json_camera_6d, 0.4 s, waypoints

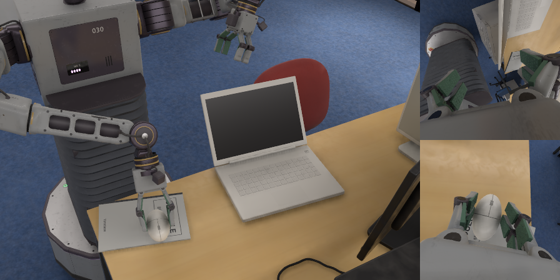R -139 213 1201, 16 98 13, -97 18 -17, 59. L 65 -267 1466, -32 92 24, 49 37 -79, 112. Camera 1013, 0 -77 -63
{"right": {"position": [-0.139, 0.213, 1.201], "rotation": [0.186, 0.095, -0.978, -0.970, 0.178, -0.167], "gripper": 0.059}, "left": {"position": [0.065, -0.267, 1.466], "rotation": [0.813, 0.132, 0.567, 0.488, 0.374, -0.788], "gripper": 0.112}}

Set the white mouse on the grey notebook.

{"right": {"position": [-0.183, 0.195, 1.263], "rotation": [0.152, 0.104, -0.983, -0.980, 0.141, -0.137], "gripper": 0.045}, "left": {"position": [0.064, -0.267, 1.466], "rotation": [0.814, 0.131, 0.566, 0.488, 0.374, -0.788], "gripper": 0.112}}
